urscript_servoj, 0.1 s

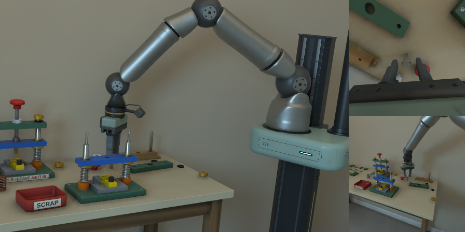R joints 42 52 -4 88 5 40 21, 453 -412 857, 0 0 -100, 94 35 0, 40. Torso joints 579. Base. Camera 1640 654 1304, -80 -56 -19, -59 80 9
servoj([0.7312, 0.9123, -0.0771, 1.5350, 0.0917, 0.6951, 0.3642])
rq_move(163)
set_torso([0.579])
set_base([0.000, 0.000, 0.0000])

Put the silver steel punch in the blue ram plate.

servoj([0.7321, 0.9204, -0.0764, 1.5339, 0.0928, 0.6866, 0.3630])
